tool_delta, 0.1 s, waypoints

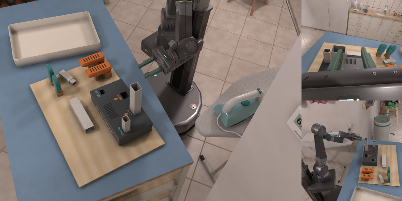R 30 991 899, -85 22 -47, -52 -23 83, 42. Base. Camera 1278, 5 80 60, 100 -6 0

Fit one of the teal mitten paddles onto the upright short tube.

R558545490513489486500 B500500500
